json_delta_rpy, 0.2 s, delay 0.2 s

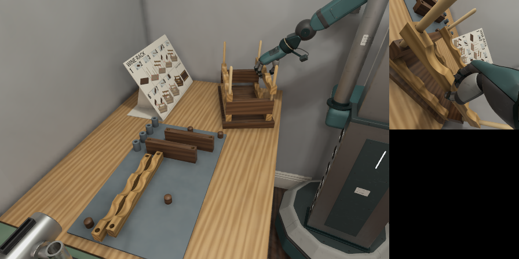R 23 483 934, 29 16 -94, -48 88 0, 18, tips 16 30 125, 21 63 125, 5 63 126. Base. Camera -1018 263 1403, 70 39 -60, 47 -88 -3

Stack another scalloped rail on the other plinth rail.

{"arm": {"position": {"x": -0.8, "y": 0.1, "z": -6.3}, "grip": 0.03}}
